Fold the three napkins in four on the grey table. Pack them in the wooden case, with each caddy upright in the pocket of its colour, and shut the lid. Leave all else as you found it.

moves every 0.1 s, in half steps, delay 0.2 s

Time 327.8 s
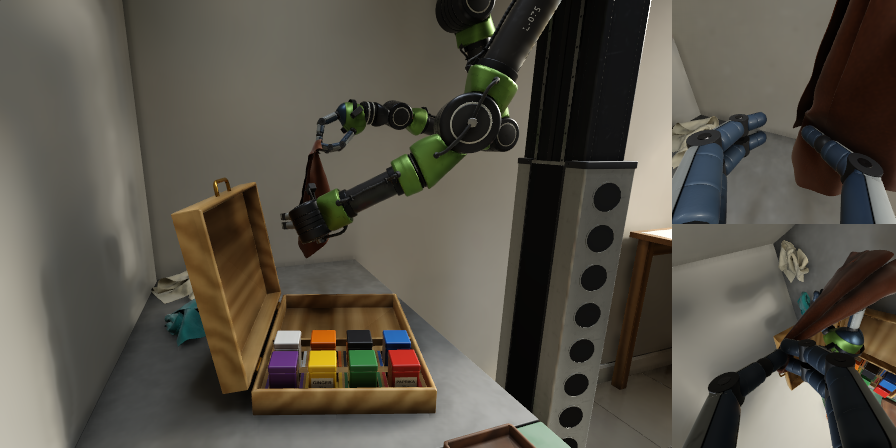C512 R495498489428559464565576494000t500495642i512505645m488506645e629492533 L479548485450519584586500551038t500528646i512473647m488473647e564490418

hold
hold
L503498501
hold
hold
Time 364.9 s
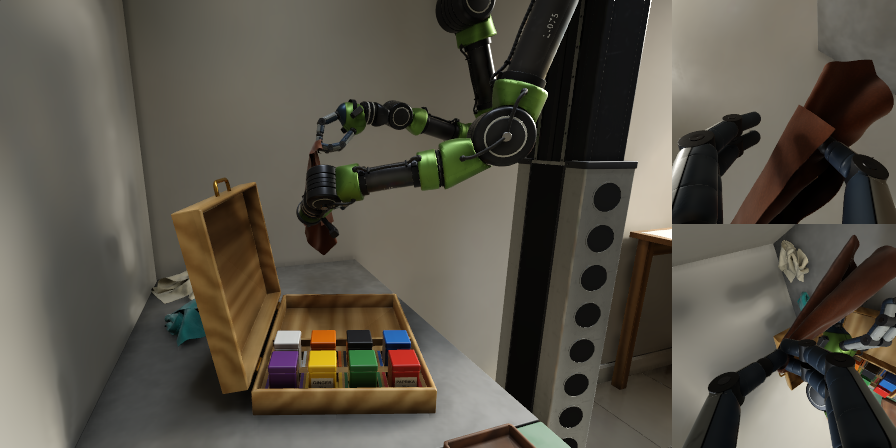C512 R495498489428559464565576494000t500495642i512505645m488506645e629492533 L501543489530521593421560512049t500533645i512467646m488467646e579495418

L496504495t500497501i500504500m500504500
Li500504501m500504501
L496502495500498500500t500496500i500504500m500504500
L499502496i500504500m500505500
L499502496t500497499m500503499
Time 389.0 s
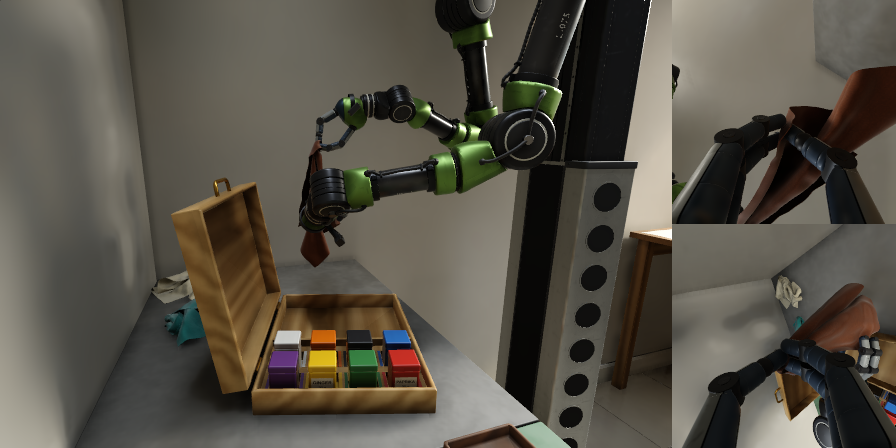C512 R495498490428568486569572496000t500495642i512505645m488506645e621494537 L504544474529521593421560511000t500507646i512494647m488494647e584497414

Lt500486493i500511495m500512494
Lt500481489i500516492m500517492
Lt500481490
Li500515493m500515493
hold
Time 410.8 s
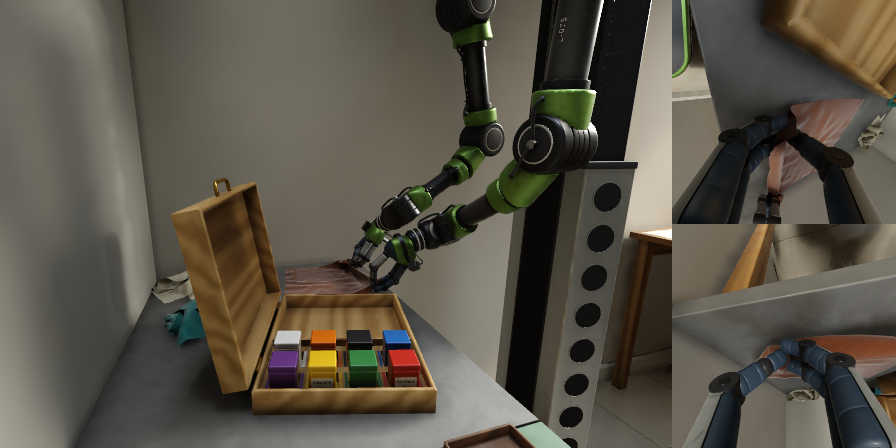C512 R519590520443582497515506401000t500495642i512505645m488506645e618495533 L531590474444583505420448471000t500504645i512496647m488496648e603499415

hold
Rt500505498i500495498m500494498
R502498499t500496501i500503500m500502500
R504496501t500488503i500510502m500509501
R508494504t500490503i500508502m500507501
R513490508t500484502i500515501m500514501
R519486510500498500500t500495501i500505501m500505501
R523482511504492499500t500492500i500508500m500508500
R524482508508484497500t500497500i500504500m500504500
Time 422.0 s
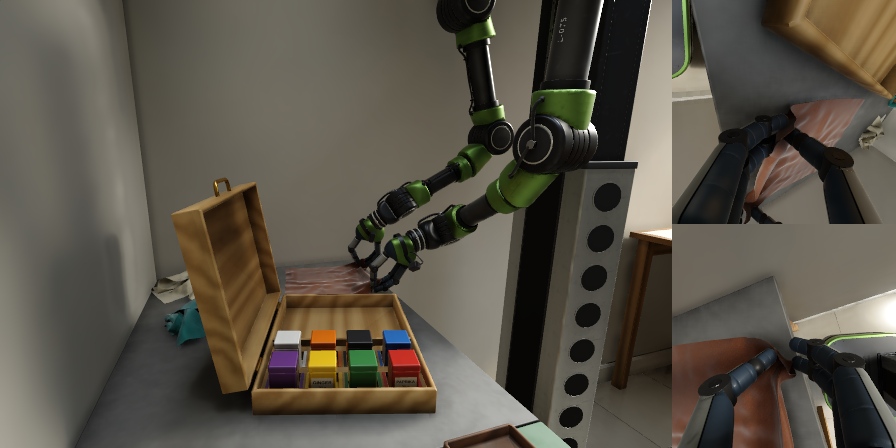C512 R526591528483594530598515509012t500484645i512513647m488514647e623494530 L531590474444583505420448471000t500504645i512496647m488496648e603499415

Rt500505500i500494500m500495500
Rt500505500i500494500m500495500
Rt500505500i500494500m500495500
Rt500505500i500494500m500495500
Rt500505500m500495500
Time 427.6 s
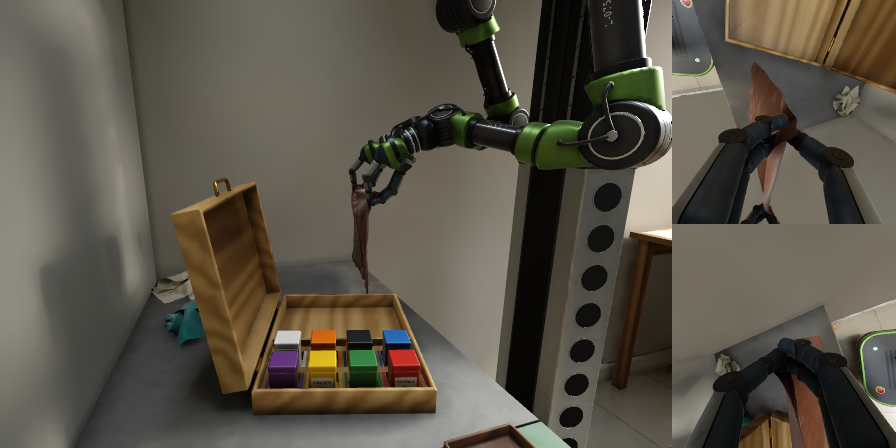C512 R522531526456584532589545504000t500494646i512503648m488503647e642484543 L528531468457589514410459483000t500505646i512496647m488496648e617496393

hold
hold
hold
hold
hold
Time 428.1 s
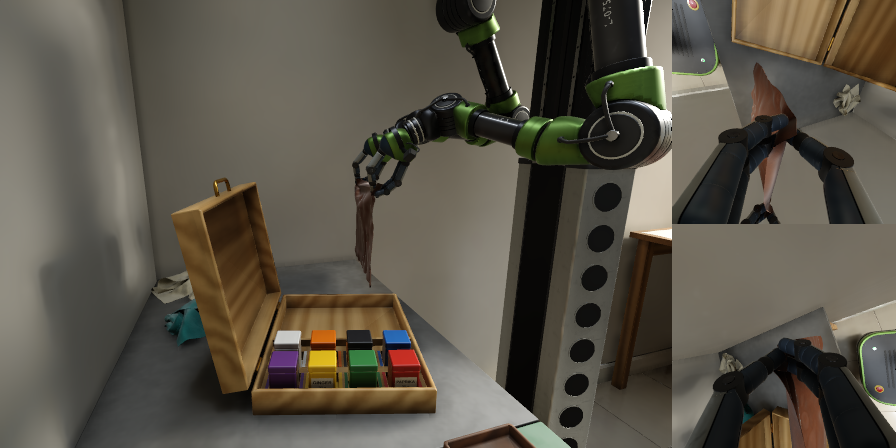C512 R524525526455583532589546505000t500494646i512503648m488503647e643482545 L530525468458590515410461483000t500505646i512496647m488496648e617496393

hold
hold
hold
hold
hold
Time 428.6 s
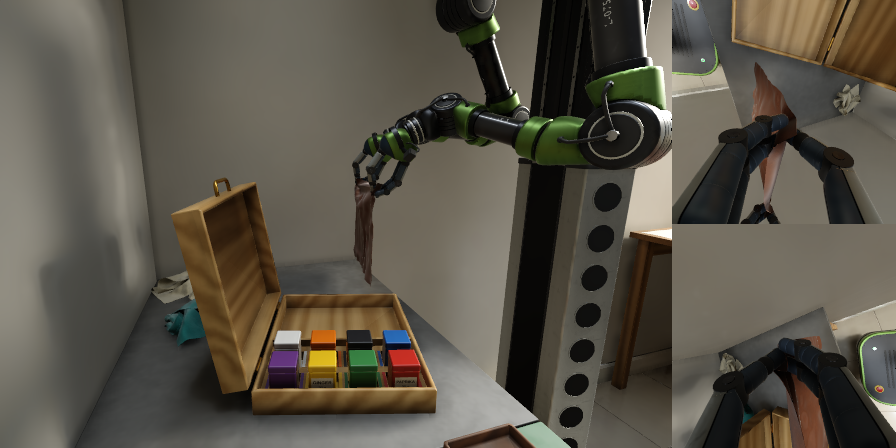C512 R524525526455583532589546505000t500494646i512503648m488503647e643482545 L530525468458590515410461483000t500505646i512496647m488496648e617496393

hold
hold
hold
hold
hold
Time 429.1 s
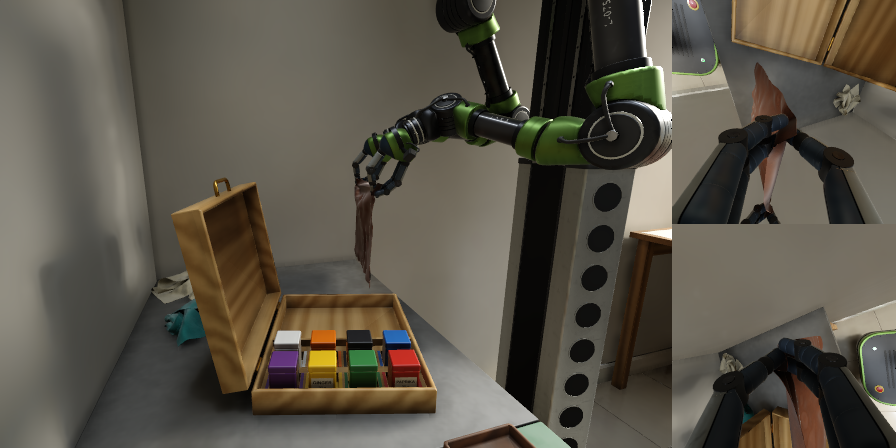C512 R524525526455583532589546505000t500494646i512503648m488503647e643482545 L530525468458590515410461483000t500505646i512496647m488496648e617496393

hold
hold
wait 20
R498508501 L499508498
R496520501 L497518499
R491534503 L490532497
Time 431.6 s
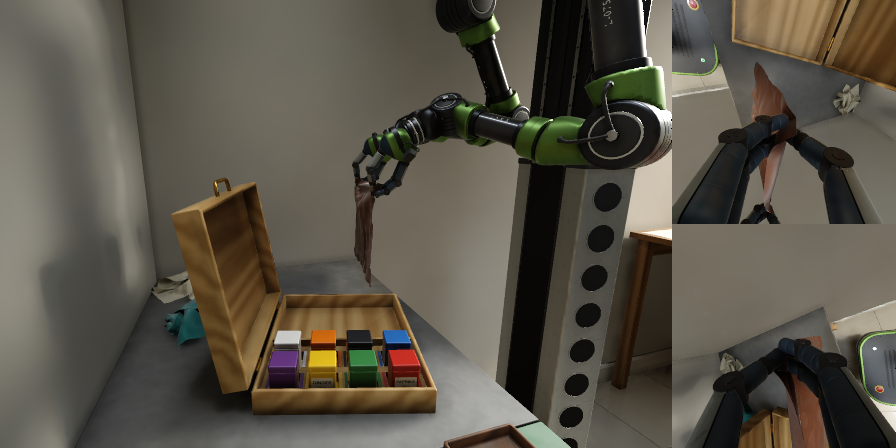C512 R524525526455583532589546505000t500494646i512503648m488503647e643482545 L530525468458590515410461483000t500505646i512496647m488496648e617496393

R485544501 L484542497501498502500
R477546500 L475546496
R468546499 L468546494
R461542497 L462542494500500500500
R456540496 L457540494
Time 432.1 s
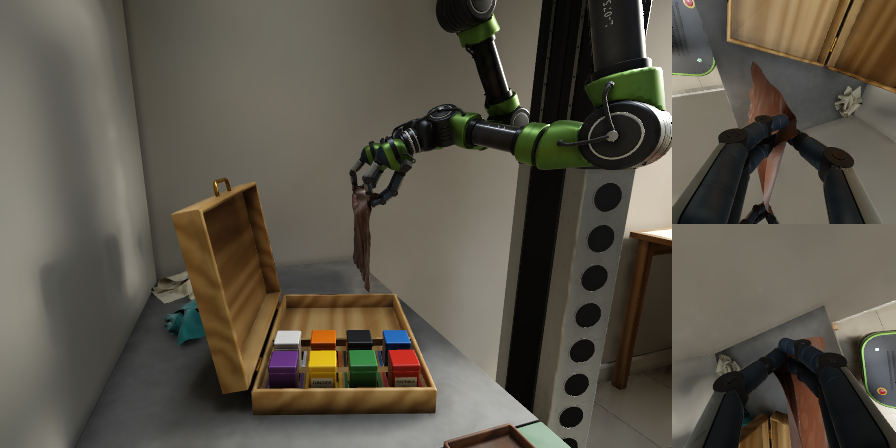C512 R521532526455583532589546505000t500494646i512503648m488503647e642484542 L527532468458589515410460483000t500505646i512496647m488496648e617496393

R454538495 L455538493
R453536493499500498500 L453536493499500498500
R454536495 L453536493
R453534493 L453534493
R453534493501500497500 L451534494501502497500
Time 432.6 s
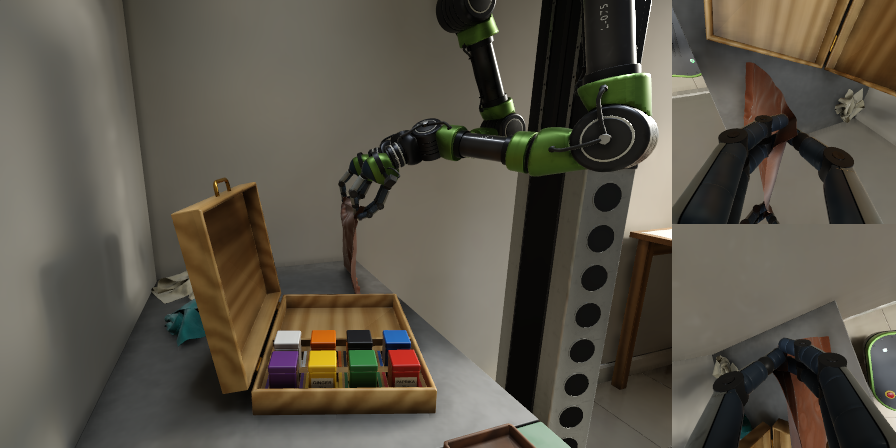C512 R513540526456584532589545505000t500494646i512503648m488503647e635489537 L519540467458590515410461483000t500505646i512496647m488496648e617497398

R452534496 L450534492
R452534496501500497500 L450532492
R451534494499500498500 L452532492
R453532493 L453532493499500498500
R453532493499502498500 L453532493
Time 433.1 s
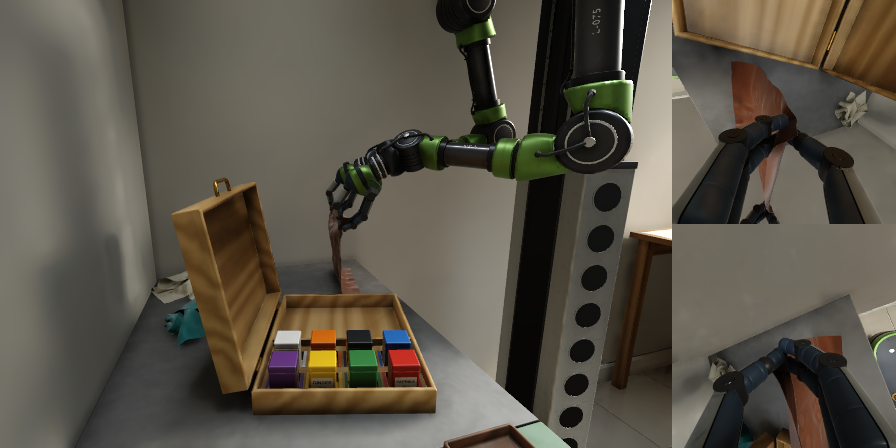C512 R503547525457584533590544505000t500494646i512503648m488503647e626493532 L509547466460590515409462483000t500505646i512496647m488496648e613498404

R454532495 L453534493
R452532496 L453534493
R454534495 L453534493
R454534495 L453532493
R453534493 L455532493
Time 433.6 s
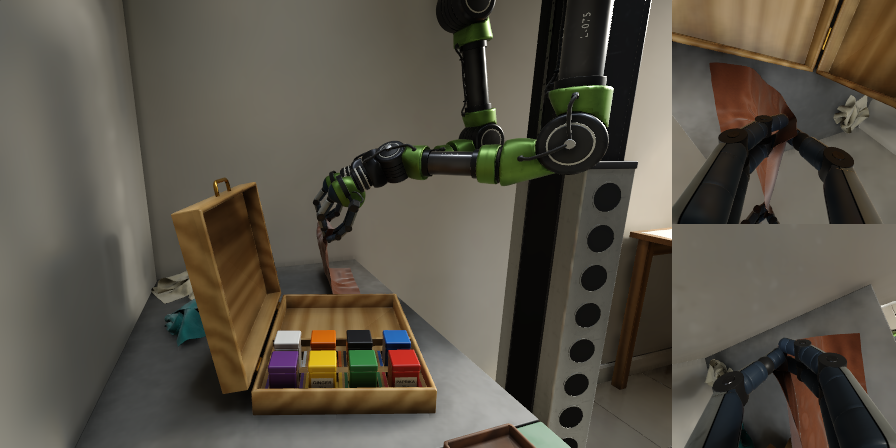C512 R494554524458585533590543504000t500494646i512503648m488503647e616496528 L499554465461591515408463483000t500505646i512496647m488496648e608499410

R453532493 L455532493
R454532495 L455532493
R456532495 L455532493
R461528497 L460528495
R469522496 L468522494
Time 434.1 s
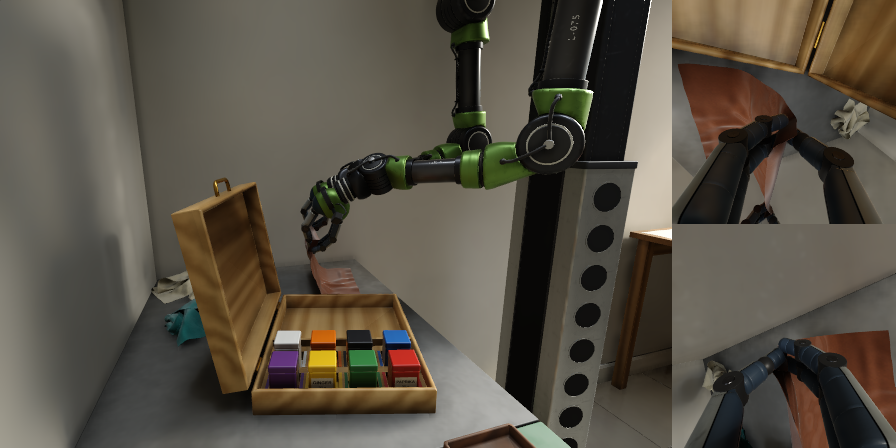C512 R484561523458585533590543504000t500494646i512503648m488503647e606498525 L490560464461591515408463483000t500505646i512496647m488496648e601499414

R482514498 L482514496
hold
L499500498
hold
hold
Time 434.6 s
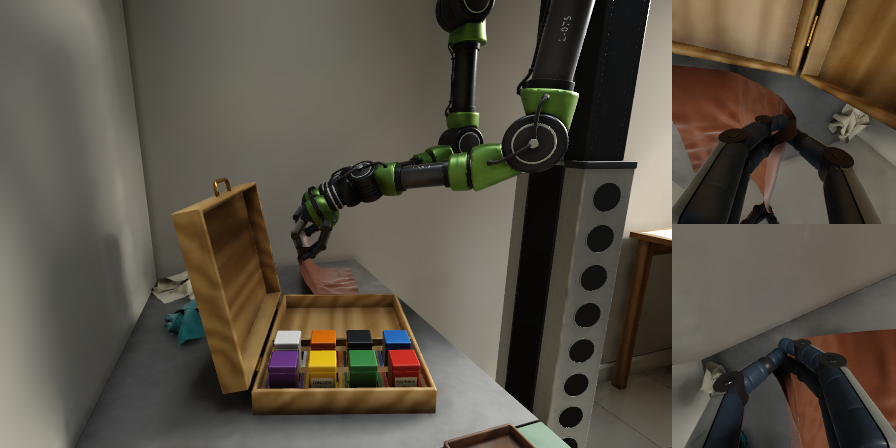C512 R479564522458585532590543504000t500494646i512503648m488503647e599499524 L485564464461591515409463483000t500505646i512496647m488496648e596498417

R500498500
hold
hold
hold
hold
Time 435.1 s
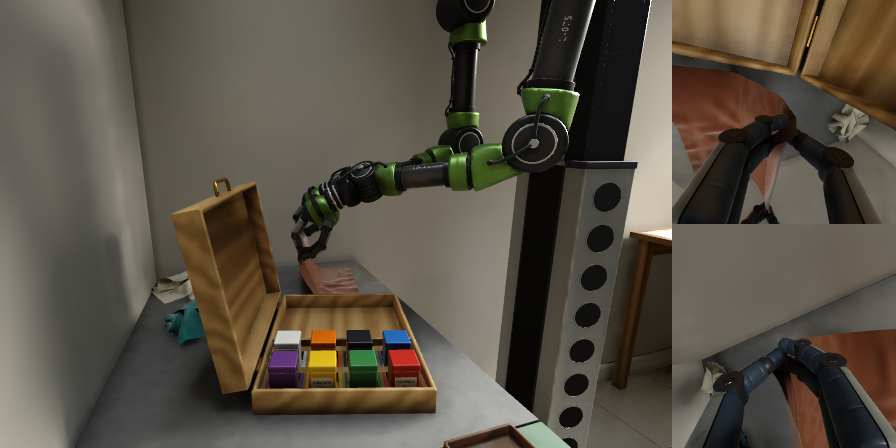C512 R479564522458585532590543504000t500494646i512503648m488503647e599499524 L485564464461591515409463483000t500505646i512496647m488496648e596498417

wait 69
R509502501 L508502499
R518506502501498502500 L515506501501500502500
R529514503499498504500 L525514504499500504500
R537518504500498506500 L532518506500498506500
R544522504500498506500 L538522506500498506500
R544522505500498506500 L542522504501498508500
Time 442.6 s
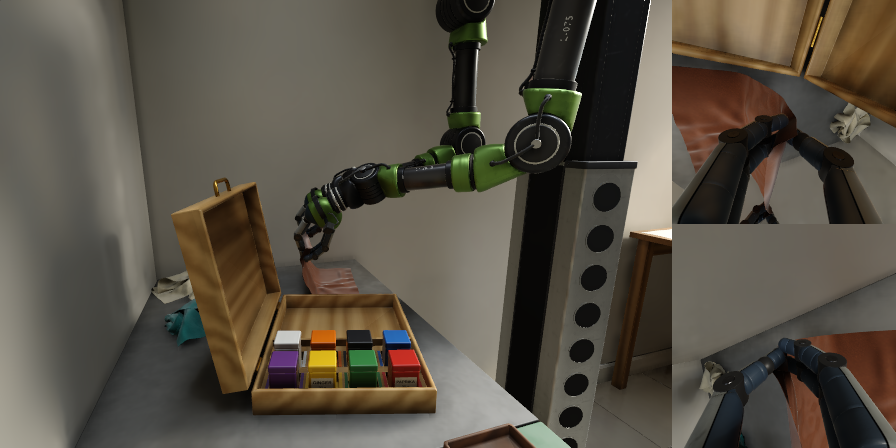C512 R481566523457584532590544504000t500494646i512503648m488503647e600499524 L487565464460590515409462483000t500505646i512496647m488496648e597499417

R546522505501496508500 L544522504499500509500
R546522505501496508500 L544522505499500509500
R548524504501496510500 L546524505499498509500
R546524503501498510500 L546524505499498509500
R546524503501498510500 L546524503499498509500
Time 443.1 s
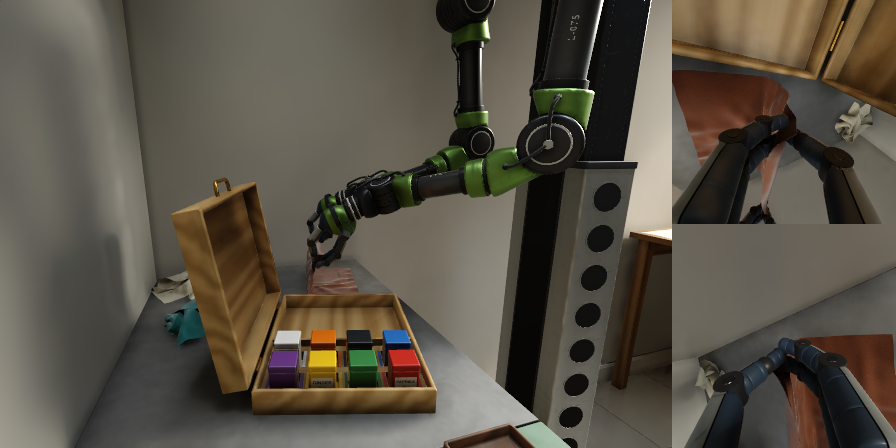C512 R490570523452582531587548506000t500494646i512503648m488503647e608498526 L494570465455588514411457483000t500505646i512496647m488496648e601499414

R544524504501498508500 L546524503499498509500
R544528504501496508500 L543526502499498509500
R542528504501496508500 L542528504500498511500
R539532503501496508500 L541532502
R539534503501498508500 L539534503501498508500
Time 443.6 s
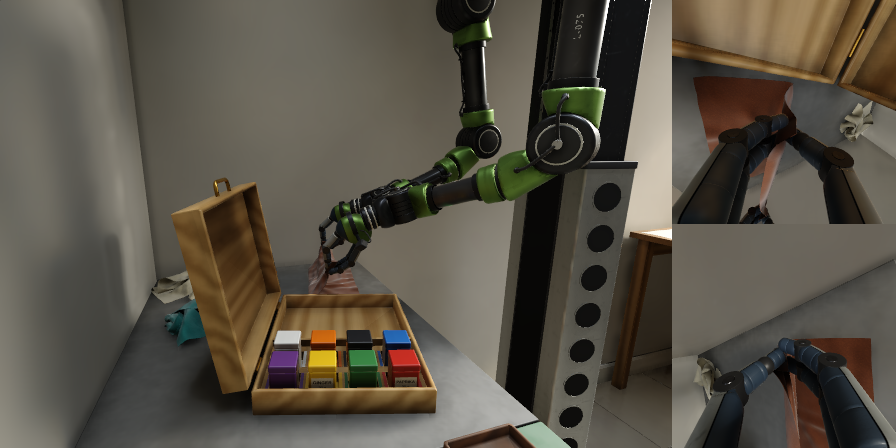C512 R498575524447579531584553508000t500494646i512503648m488503647e614497528 L503575466449585513414452482000t500504646i512496647m488496648e605499411

R537536502501498508500 L537536502501498508500
R535536502501498508500 L535538502499498509500
R533538503501498508500 L533538503499500509500
R533538503501498508500 L533538503498500507500
R531540504501498508500 L532540501500500506500
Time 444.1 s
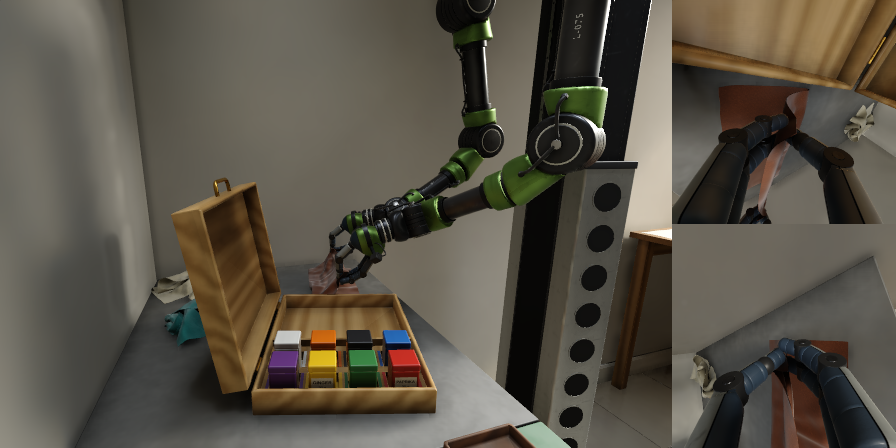C512 R505582524442576531581558510000t500494646i512503648m488503647e616496529 L510582466444582512418447480000t500504645i512496647m488496648e606499410

R530540502500498506500 L530540502500498506500
R524536502499498504500 L526536501
R520528501501498504500 L520526501499498504500
L513516500
R508508499
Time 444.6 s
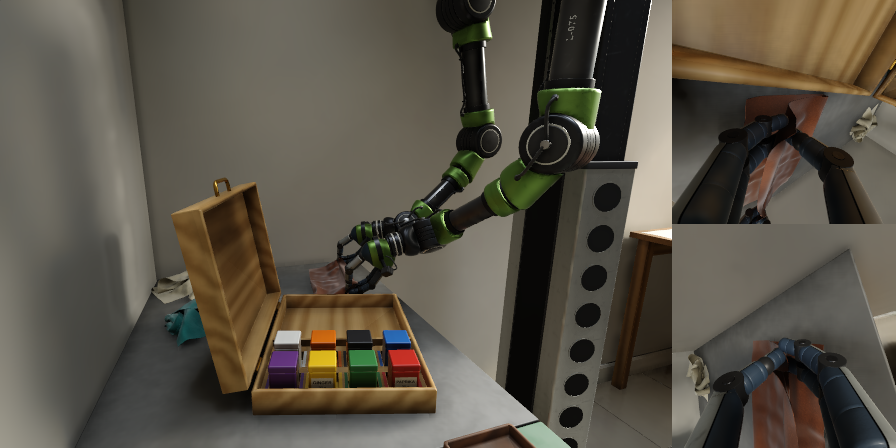C512 R510589525439573530578561511000t500494646i512503648m488503647e614496530 L515589467441580511420443480000t500504645i512496647m488496648e604499413

hold
hold
L502500499
hold
hold
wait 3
